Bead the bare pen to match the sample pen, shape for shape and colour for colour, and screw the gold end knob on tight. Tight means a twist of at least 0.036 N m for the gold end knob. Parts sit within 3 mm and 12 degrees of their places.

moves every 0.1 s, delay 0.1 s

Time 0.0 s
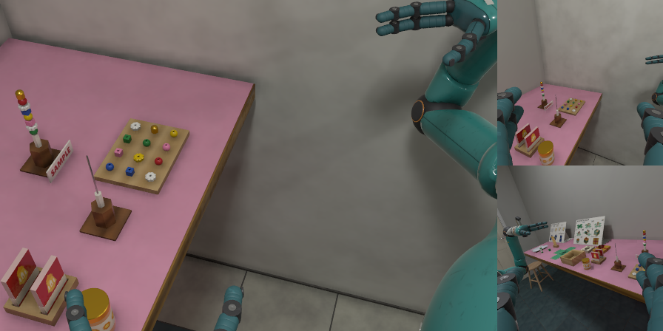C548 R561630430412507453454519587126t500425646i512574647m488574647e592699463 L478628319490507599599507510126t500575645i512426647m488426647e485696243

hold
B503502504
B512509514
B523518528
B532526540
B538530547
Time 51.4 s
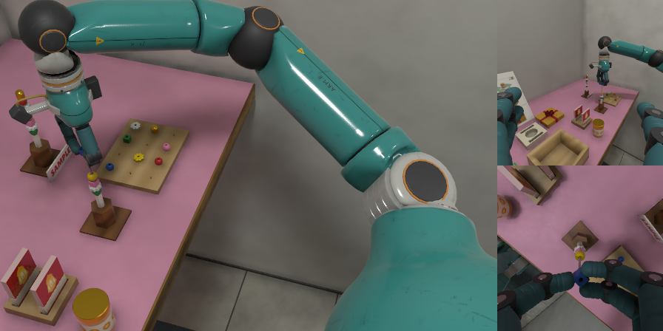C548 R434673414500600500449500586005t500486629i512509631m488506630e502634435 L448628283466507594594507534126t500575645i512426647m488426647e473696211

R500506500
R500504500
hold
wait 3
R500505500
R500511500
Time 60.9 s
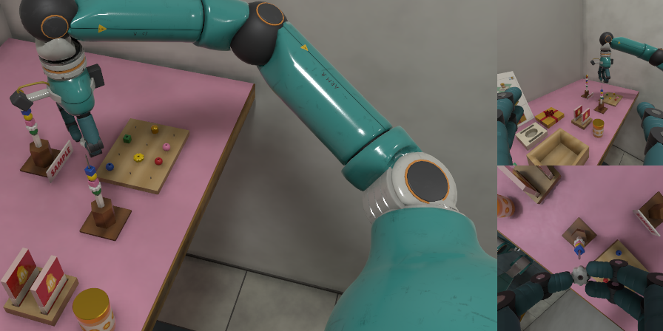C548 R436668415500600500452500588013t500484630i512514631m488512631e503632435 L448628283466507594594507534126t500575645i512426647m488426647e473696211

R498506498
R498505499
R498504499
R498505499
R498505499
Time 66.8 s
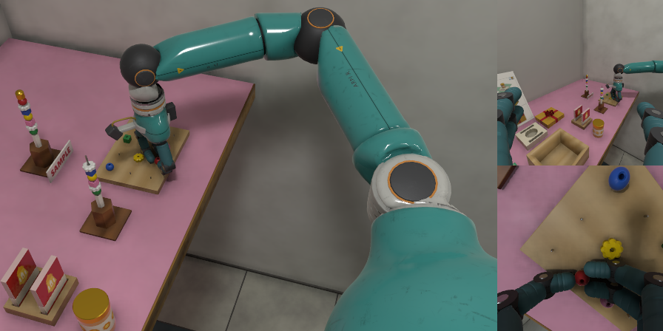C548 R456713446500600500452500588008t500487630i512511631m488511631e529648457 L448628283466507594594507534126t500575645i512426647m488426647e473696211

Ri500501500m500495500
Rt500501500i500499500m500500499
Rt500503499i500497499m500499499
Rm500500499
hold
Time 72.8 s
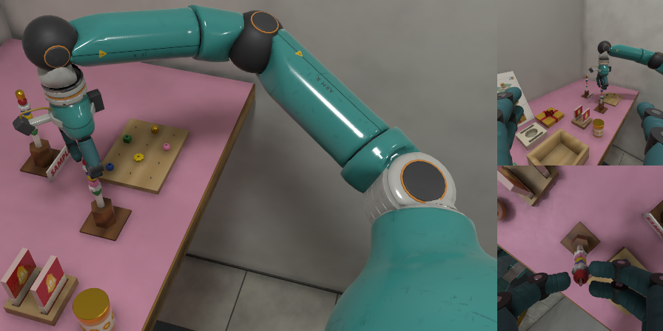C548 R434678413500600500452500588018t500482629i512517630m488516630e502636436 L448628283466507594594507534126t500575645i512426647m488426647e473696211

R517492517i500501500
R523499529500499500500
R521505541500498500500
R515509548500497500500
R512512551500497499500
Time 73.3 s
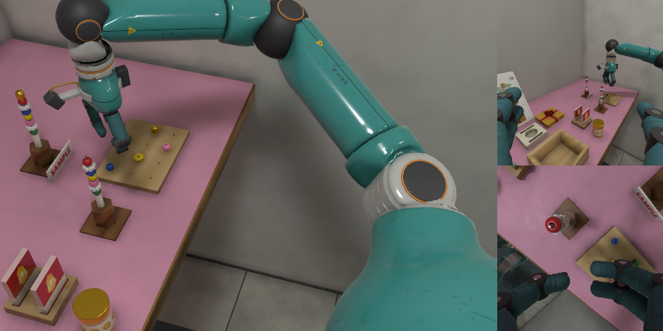C548 R444676428500600500450500587020t500481629i512518631m488518630e512636444 L448628283466507594594507534126t500575645i512426647m488426647e473696211

R511513552500497500500
R511518549499496500500
R510525546500495500500t500501500e516509511
R508533541500493500500t500503499i500498499m500498499e513509509
R507538535500492500500t500500501i500499500m500500501
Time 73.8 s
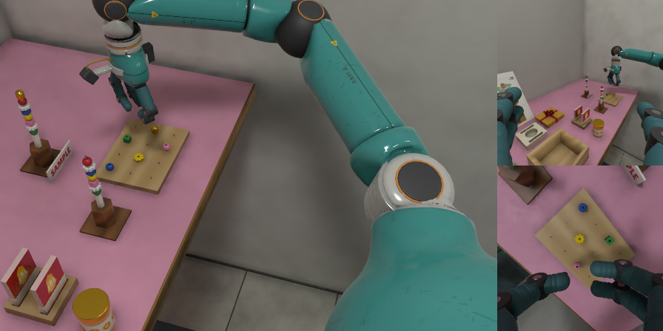C548 R449685452500600500444500583020t500481629i512518631m488518630e522641452 L448628283466507594594507534126t500575645i512426647m488426647e473696211

R506540529500492500500t500501500i500499500m500499500
R505537525500493501500t500502499i500498499m500498499
R504529518500494501500t500500501i500499500m500499500
R503519512500496500500t500499501
R501509505t500499501
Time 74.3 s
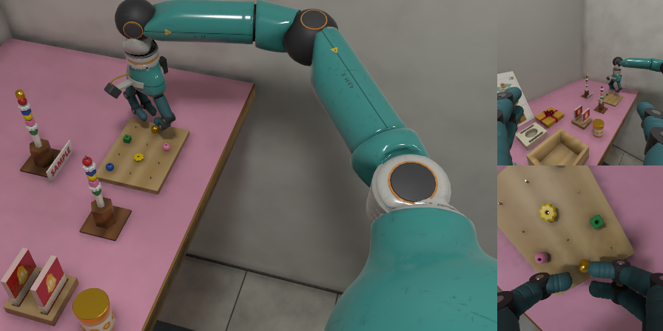C548 R453705468500600500433500574016t500483629i512516630m488516630e526648456 L448628283466507594594507534126t500575645i512426647m488426647e473696211

R500503501
hold
hold
R499506501
R499513501
R500515501
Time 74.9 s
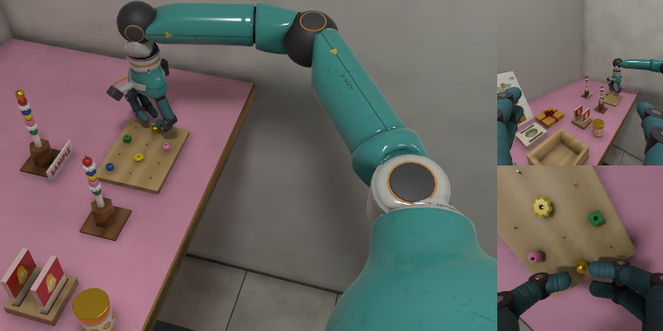C548 R453708469500600500432500574017t500482630i512516630m488517631e526649456 L448628283466507594594507534126t500575645i512426647m488426647e473696211

R500513500
R500508500
hold
hold
Rt500504500i500496501m500496500
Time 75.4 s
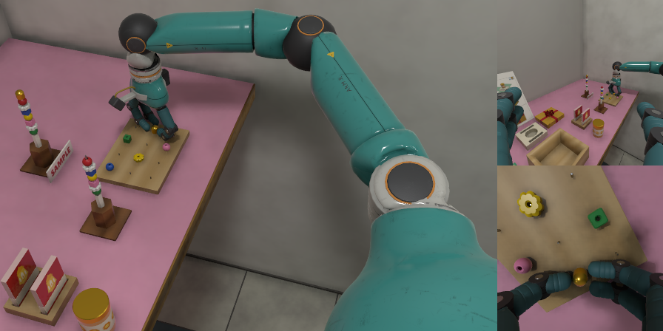C548 R453713469500600500432500574017t500482630i512516630m488517631e526651456 L448628283466507594594507534126t500575645i512426647m488426647e473696211

Rt500505500m500495500
Rt500505500i500495500m500495500
Rt500504500i500494500m500495500
Rt500498500i500499500m500495500
Ri500500499m500495500
Rm500495500
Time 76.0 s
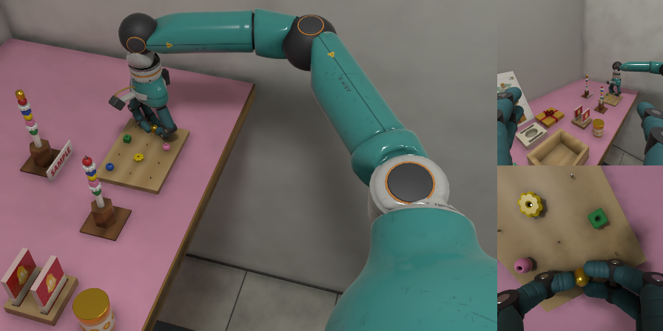C548 R453713469500600500432500574007t500487630i512512632m488510631e526651456 L448628283466507594594507534126t500575645i512426647m488426647e473696211

Rt500502499i500497499m500500499
Rt500504498i500496499m500500499
Ri500497499m500501499
hold
R500496500t500502500i500497499
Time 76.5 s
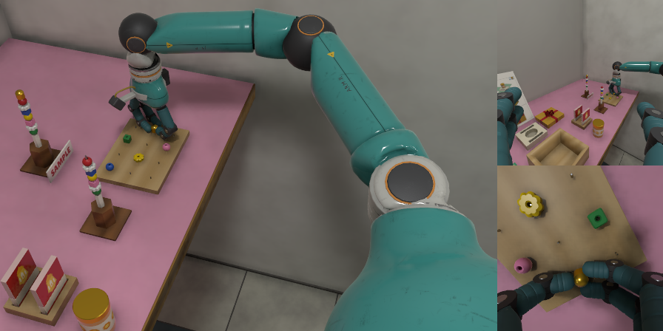C548 R453713469500600500432500574005t500487629i512511631m488507630e526651456 L448628283466507594594507534126t500575645i512426647m488426647e473696211

R500491500m500499500
R500483499
R499477497
R496471487500502500500
R492468474501504500500
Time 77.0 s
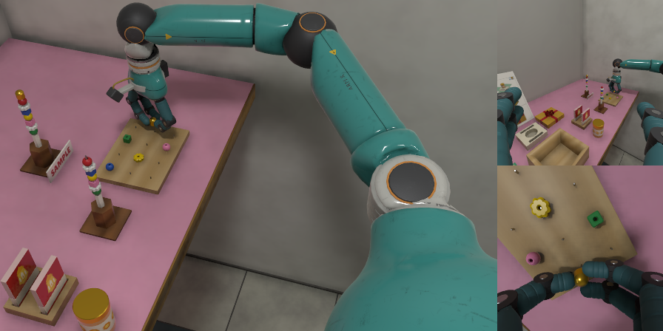C548 R453707469500600500432500574005t500487630i512510631m488507630e526649456 L448628283466507594594507534126t500575645i512426647m488426647e473696211

R489469465501506500500
R488471461500507499500e487486490
R488472459500507499500
R487471458500507500500
R487471458500507500500
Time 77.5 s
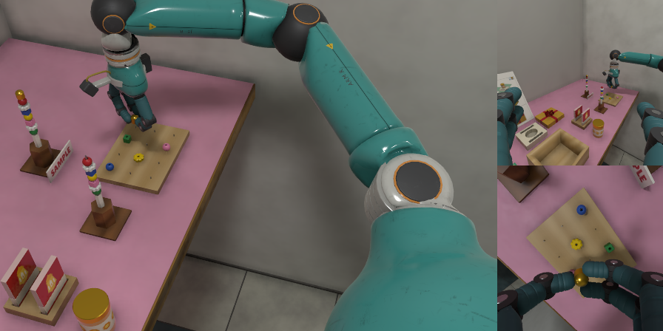C548 R447690450500600500441500581005t500487630i512510631m488507630e520642451 L448628283466507594594507534126t500575645i512426647m488426647e473696211

R487472458500507500500
R487472458500508500500i500497498
R487473459500509500500
R487477460500508499500e480484477
R489482463500506499500m500499499e483487479
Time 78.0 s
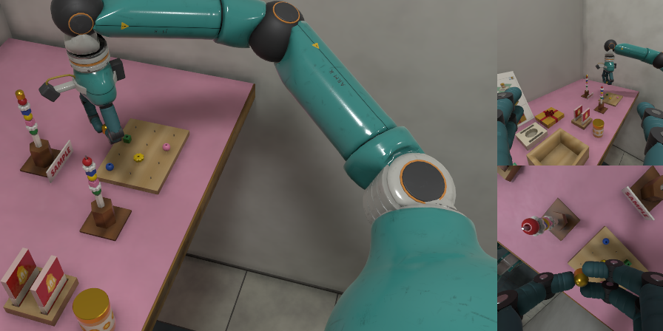C548 R439675428500600500453500588005t500487630i512510631m488507630e509636442 L448628283466507594594507534126t500575645i512426647m488426647e473696211

R491489472500505500500
R494494481500504500500t500502498
R497498491
hold
R500500500
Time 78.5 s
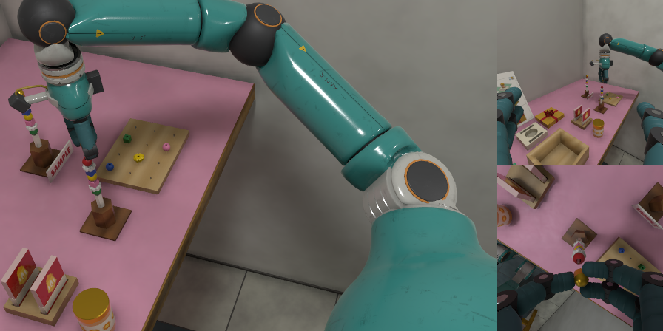C548 R435669414500600500461500592005t500487629i512510631m488507630e503632435 L448628283466507594594507534126t500575645i512426647m488426647e473696211

hold
R500500500i500497499
R499502500
R498504499t500503499i500496498
R498505499500501500500
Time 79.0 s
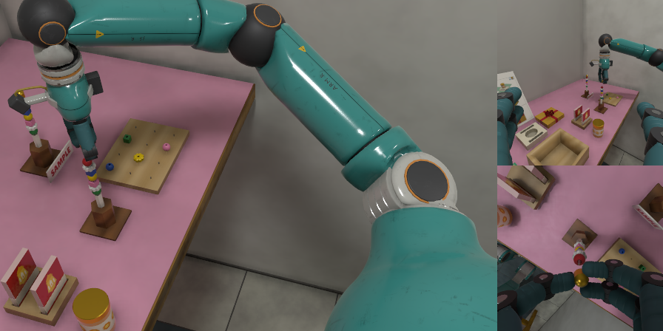C548 R435669414500600500461500592005t500487629i512510631m488507630e503632435 L448628283466507594594507534126t500575645i512426647m488426647e473696211

R498505499m500499500
R498505499
R499505499
R499506499
R500506500
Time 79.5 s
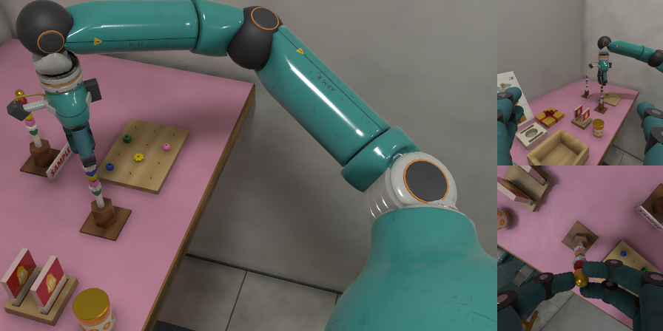C548 R434672414500600500462500592004t500487629i512510631m488507630e502633434 L448628283466507594594507534126t500575645i512426647m488426647e473696211

R500505500
R500505500
hold
hold
R500500500
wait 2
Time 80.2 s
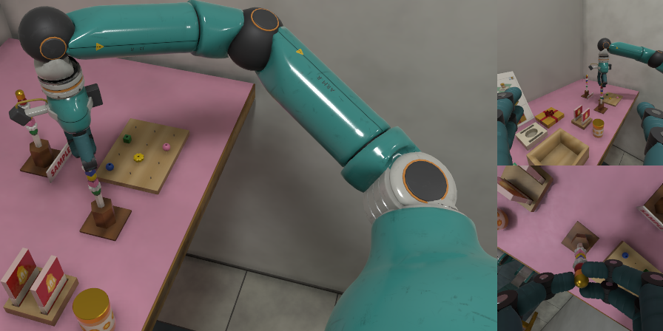C548 R434674413500600500462500592004t500487629i512510630m488506630e502634435 L448628283466507594594507534126t500575645i512426647m488426647e473696211

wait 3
R500501501500522500500
R499501500500545500500
R499501500501554500500
R498501500501555500500
R498501501501555500500e502494498
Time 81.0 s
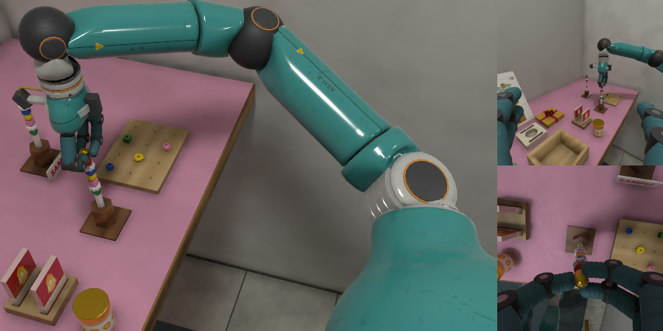C548 R434675413500600500523500597004t500487629i512510630m488506630e502634435 L448628283466507594594507534126t500575645i512426647m488426647e473696211

R499501501500556500500
R499501501500555500500
R499501502501554500500
R499500502501555500500
R500500501501555500500
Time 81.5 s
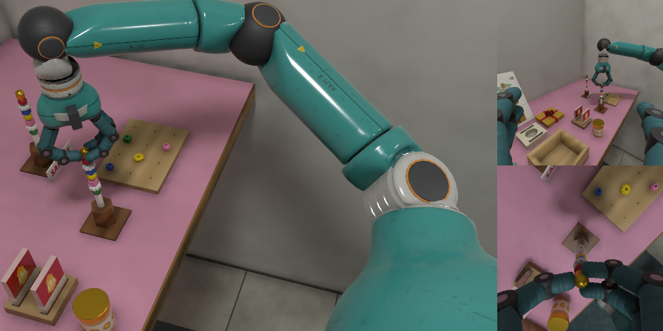C548 R433675414500600500591500541004t500487629i512509630m488506630e503631434 L448628283466507594594507534126t500575645i512426647m488426647e473696211

R500501502500555500500e501493498
R500501502500555500500
R500500501501555500500
R501501501501555499500
R501501501501555500500
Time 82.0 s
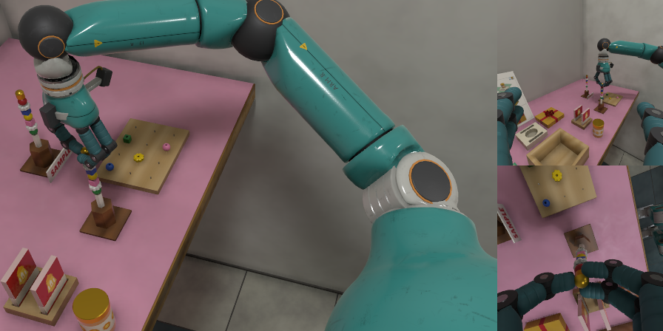C548 R433675414500600500576500435004t500487629i512510630m488506630e504629434 L448628283466507594594507534126t500575645i512426647m488426647e473696211

R501500501501555500500e503493498
R501500500500555500500
R501500500500555500500
R501501500501555500500
R501501499501555500500
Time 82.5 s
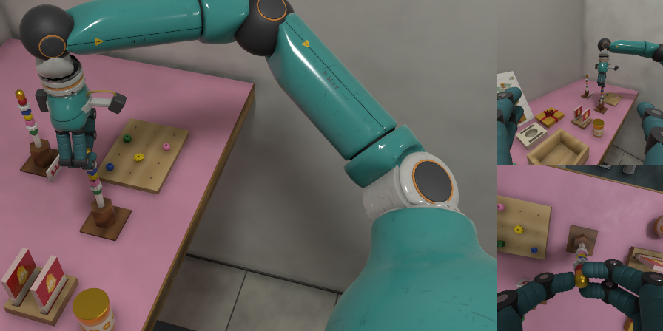C548 R434675415500600500484500401004t500487629i512510630m488506630e505626433 L448628283466507594594507534126t500575645i512426647m488426647e473696211

R501500499501555500500e503491496
R501501500500551500500
R500501499500532500500
hold
R500500500
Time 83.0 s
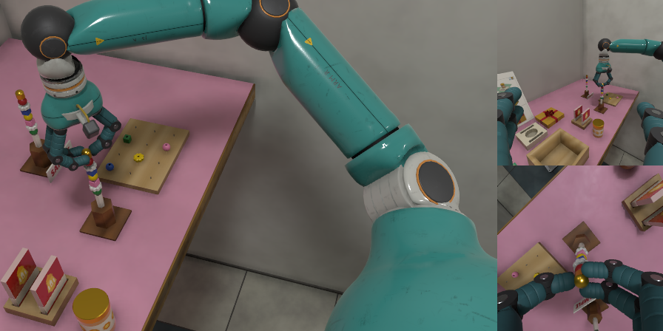C548 R434675414500600500418500443004t500487629i512509630m488506630e506622431 L448628283466507594594507534126t500575645i512426647m488426647e473696211

R500500500500500500500
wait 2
Rt500502499i500498499m500499499
Rt500501500i500499500
Rt500499500i500501500m500501500
Rt500498500i500502500m500503500
Rt500496500i500503500m500504501
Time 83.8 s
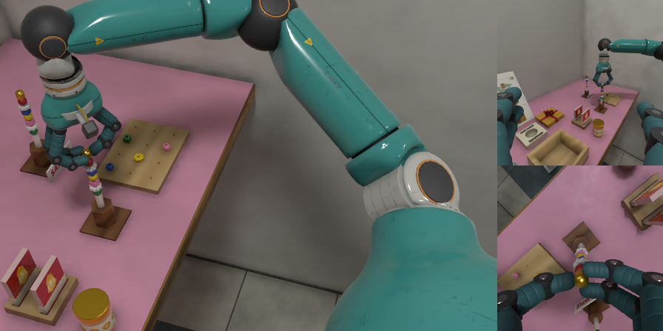C548 R434675414500600500418500443005t500487629i512510630m488506629e506622431 L448628283466507594594507534126t500575645i512426647m488426647e473696211

Ri500503500
Rt500499500m500503500
Rm500504500
R500500500500496500500m500504500
R500500501500477500500
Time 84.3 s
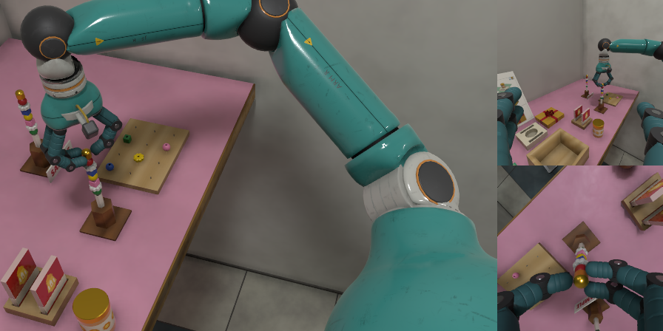C548 R434675414500600500418500442012t500484629i512514630m488512630e506622431 L448628283466507594594507534126t500575645i512426647m488426647e473696211

R500500501500457500500
R499500501499447500500
R499500501499445500500i500501500
R499500500499444500500e498504501
R499500500499444500500
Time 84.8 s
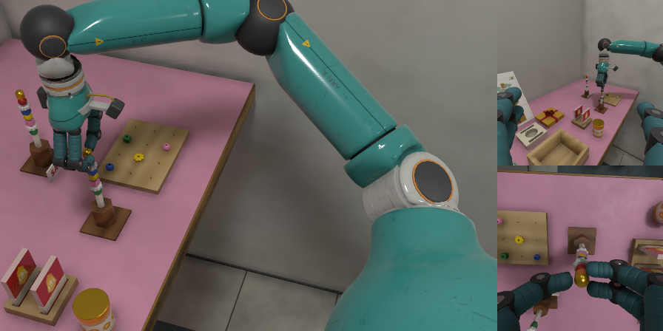C548 R434675415500600500488500401013t500484629i512514630m488514630e505626433 L448628283466507594594507534126t500575645i512426647m488426647e473696211

R499500499499444500500
R499501500499445500500
R499500500500445501500
R499500499499444501500e499503501
R500500499499444500500
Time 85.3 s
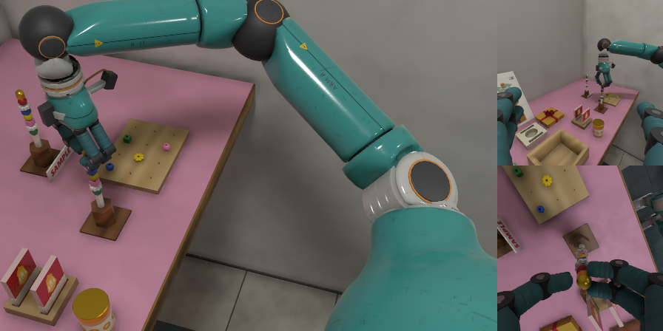C548 R434675414500600500579500439013t500484629i512515630m488514630e504629434 L448628283466507594594507534126t500575645i512426647m488426647e473696211

R500500499500444500500
R500500499500444500500
R500500499499445500500
R500500499499445500500e499503501
R500500500499444500500
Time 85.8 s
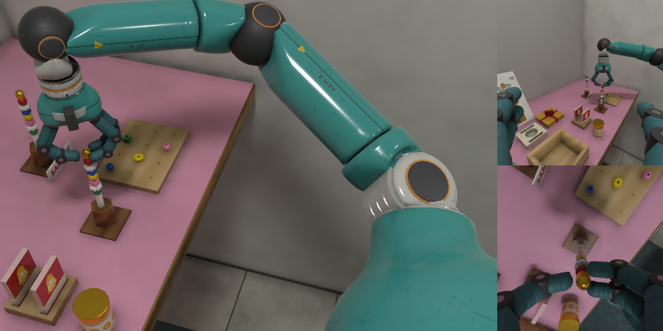C548 R434675414500600500593500537013t500484629i512515630m488514630e503631434 L448628283466507594594507534126t500575645i512426647m488426647e473696211

R500500500499444500500
R501500500499445500500
R501500500500445501500
R501500500500444501500e501502502
R501500500499444500500
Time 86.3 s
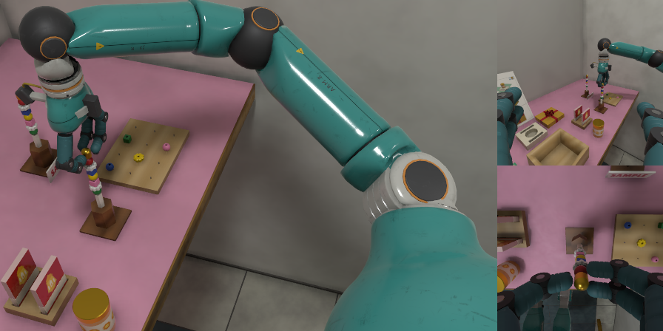C548 R434675414500600500525500597013t500484629i512515630m488514630e502634435 L448628283466507594594507534126t500575645i512426647m488426647e473696211

R501500500499445500500
R501501500499445500500
R501500501500445500500e500502501
R501500501500444500500
R500499500499445500500
